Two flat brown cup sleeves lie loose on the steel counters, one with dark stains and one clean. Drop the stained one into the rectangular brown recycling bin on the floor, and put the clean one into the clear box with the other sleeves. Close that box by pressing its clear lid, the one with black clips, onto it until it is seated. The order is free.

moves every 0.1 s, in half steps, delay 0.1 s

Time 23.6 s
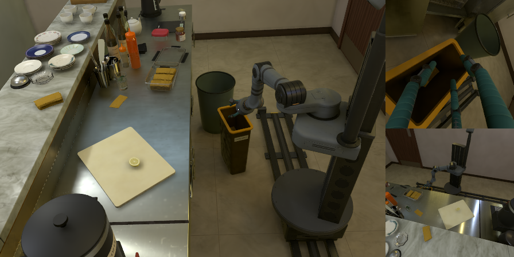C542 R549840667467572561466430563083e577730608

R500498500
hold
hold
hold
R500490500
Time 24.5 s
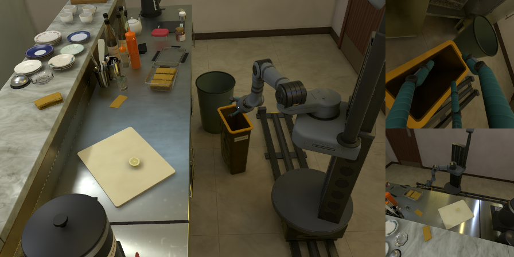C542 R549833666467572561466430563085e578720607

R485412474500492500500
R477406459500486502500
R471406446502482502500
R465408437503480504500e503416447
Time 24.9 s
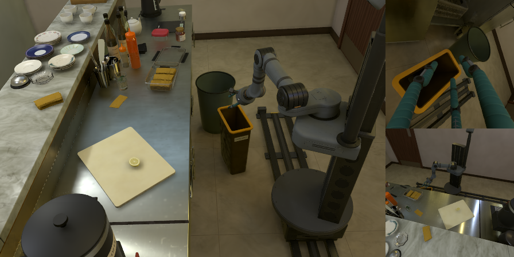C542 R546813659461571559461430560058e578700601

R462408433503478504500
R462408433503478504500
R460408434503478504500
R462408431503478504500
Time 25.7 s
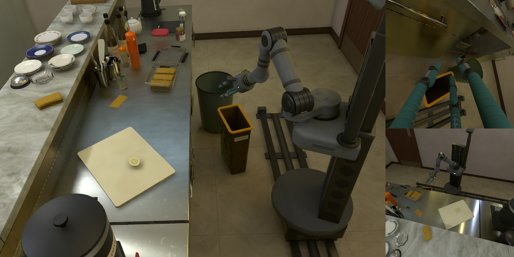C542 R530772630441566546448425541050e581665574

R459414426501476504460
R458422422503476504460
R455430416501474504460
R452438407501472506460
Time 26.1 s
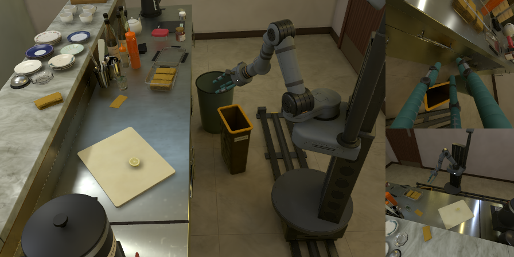C542 R521754613433564537443424530042e584653558

R451448403501474506462
R448450397501472504500
R450450397501472504500
R451452401499474504500
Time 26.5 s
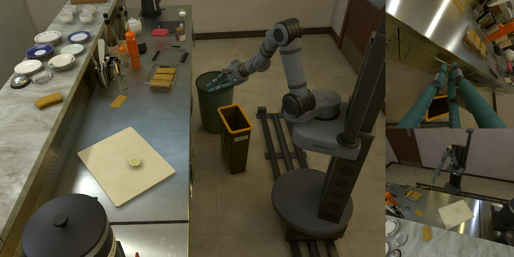C542 R510741592425562523441421518007e587648544

R450452399499472504500
R453452401501472506500
R453452402501474506500
R459458412501476504500
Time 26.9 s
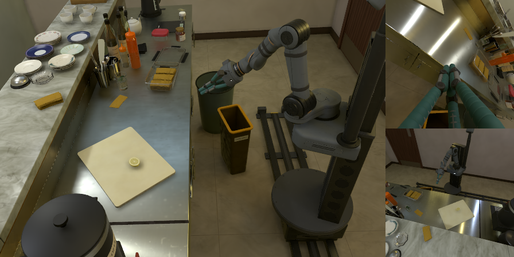C542 R500731570420559508441420506002e590645534

R465466427500480502500
R475474449499486504500
R484484468498490502500
R493492485
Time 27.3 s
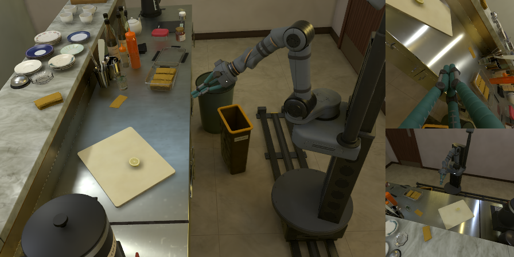C542 R493724556418558498442418498002e591645530

hold
hold
hold
hold
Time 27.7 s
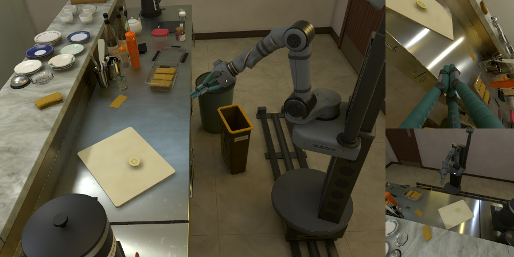C542 R493723555418558496442418497002e591645530

B502493500
B508480500
B514467500
B518456500
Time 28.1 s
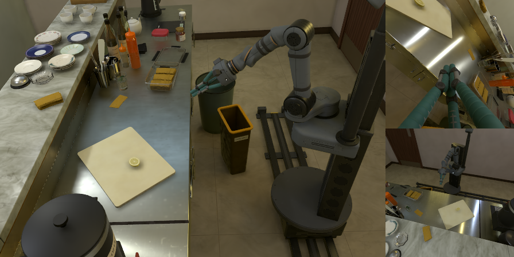C542 R493723563418558497442418497002e591645538

B521449500
B522446500
B521448499
B519453499
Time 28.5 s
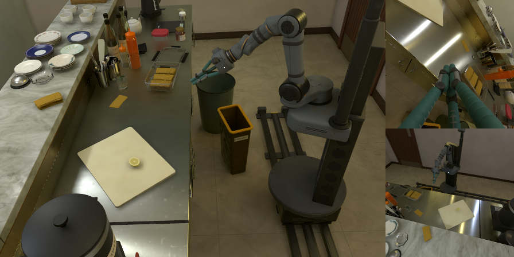C542 R492723588418558496442418498002e591645564

B515463500
B510475500
B505488500
R499498496
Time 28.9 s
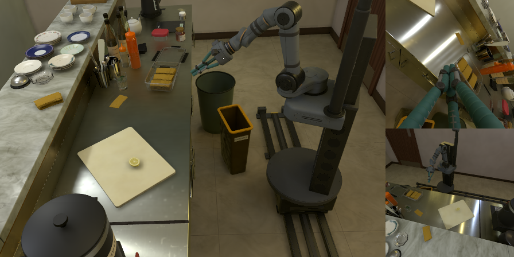C542 R492723602418558496442418498002e591645577

hold
hold
hold
hold
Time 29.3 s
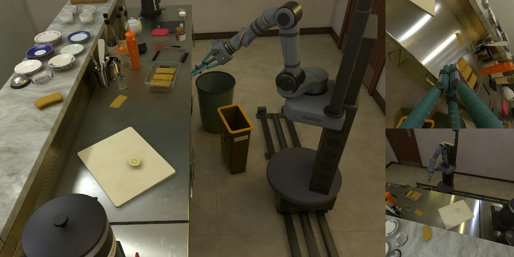C542 R492723601418558496442418498002e591645576

hold
R488502500
R473504498500500502500
R452508494
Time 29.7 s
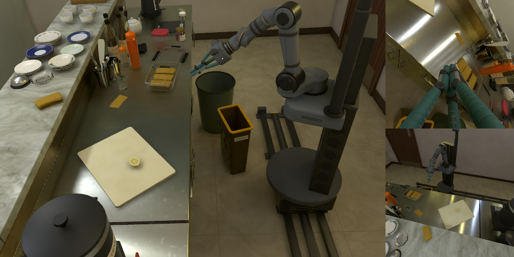C542 R489724601418557496443418498002e589645577

R432510493501500504500
R411514491499500506500
R397516491499500508500
R393516492499500508500
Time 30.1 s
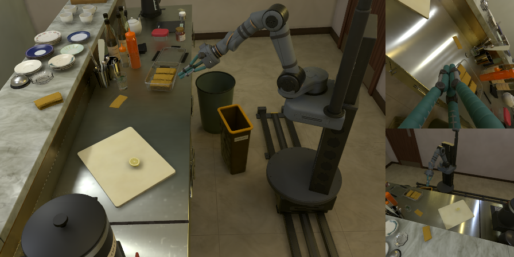C542 R471727600417555496445416498002e575651581

R391514490499502508500
R393514492499502508500
R393516490501500508500
R397520491501500508500
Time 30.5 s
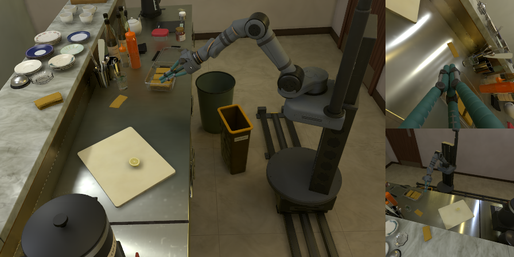C542 R447731597414551496449414497002e557661584

R401522493499502508500
R410526495500500510500
R418534498500500510500
R424538497498500511500
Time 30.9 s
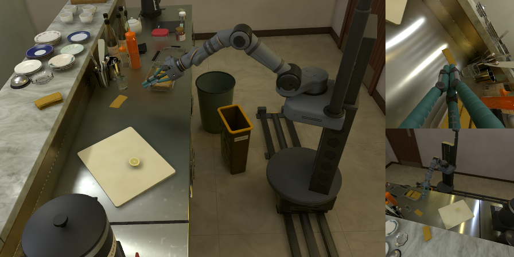C542 R427738596412547496453412498002e542675586

R431538498500500512500
R439536498500502510500
R449530499499502508500
R464520500501500506500
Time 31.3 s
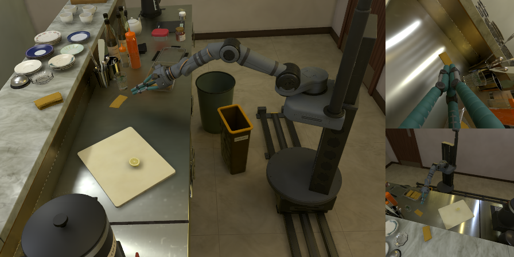C542 R414746595409541496459409498002e533690587

R478512500501500504500
R490506500
hold
hold
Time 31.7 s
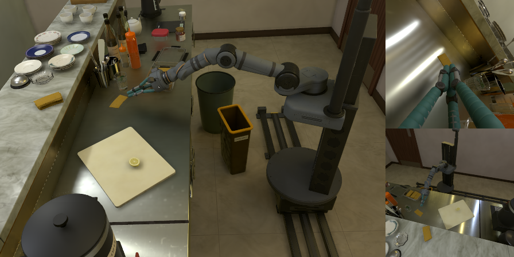C542 R410748595408539496461408498002e531694587

R490504502
R480510503500500502500
R472516503
R470516501
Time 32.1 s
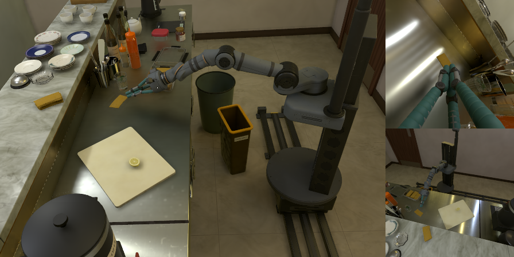C542 R407750596408539496461408498002e528698589

R468518501498500502500
R468518503
R470518503
R474518502
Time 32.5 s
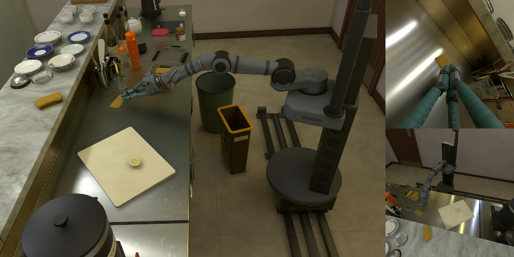C542 R400754596408538496462408499002e524707593

R486518502
R496516501
R499512496
R500514498
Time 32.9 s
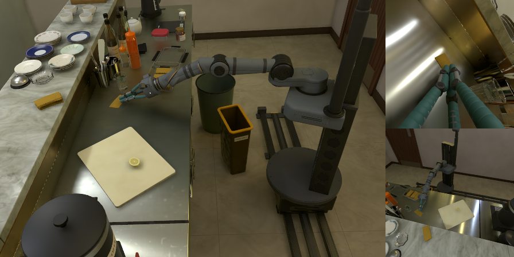C542 R398757596408538496462407499002e523713596

hold
R500506502500500500500
hold
hold
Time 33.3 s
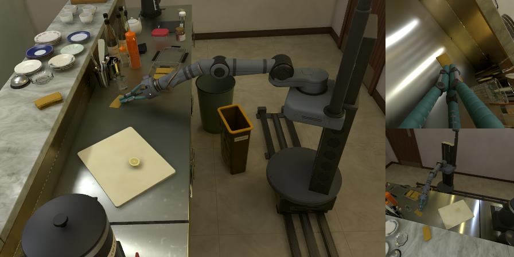C542 R398758596407537495463407499002e523714596

R504506501
R510506498
R522508496502500498500
R533508492501500494500
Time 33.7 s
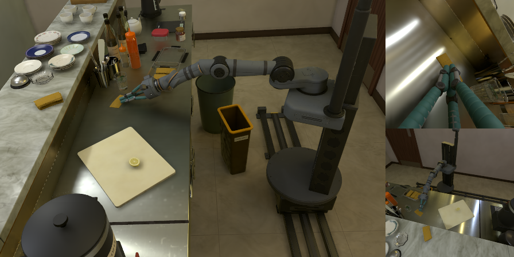C542 R399758596407536495464407499002e524712593

R549506488502500489500
R555506487501498492500e528444475
R560506484500496490500
R561502488502496489500
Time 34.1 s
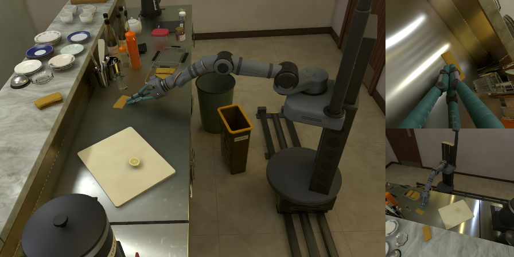C542 R411758593409541494459409497002e529700587

R562502485502496489500
R562500483500498490500
R562500483500498490500
R562500481500496490500
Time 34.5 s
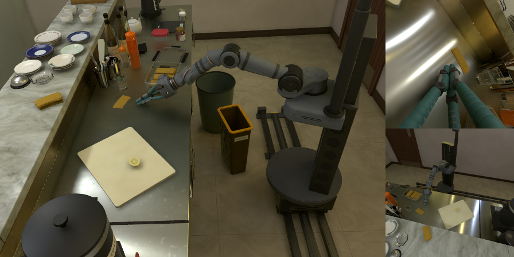C542 R424758590412548492453412496002e537690584

R561500479500498490500
R561500477501500492500
R560500473501500492500
R562500473501500492500
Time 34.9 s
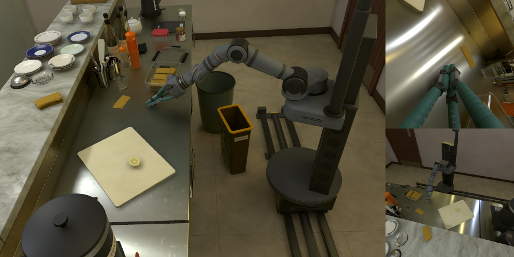C542 R438758585415553492448415496002e545682579

R563500475503502491500
R562500473503502491500
R562502471500500490500
R560502473501500492500
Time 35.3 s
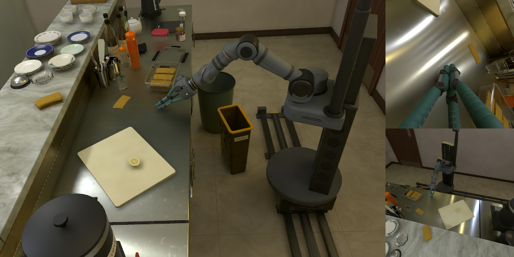C542 R451758579418557493443418495002e554676573

R559500476501500492500
R553498477501502492500
R536494486
R519484493
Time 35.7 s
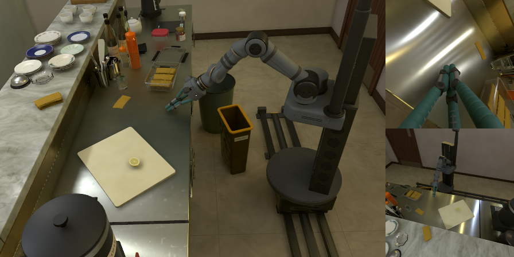C542 R462757575421561494439421495002e562671569

R508466497500494498500
R500456498500488498540
R496462501500474498540
R494474503502458498540
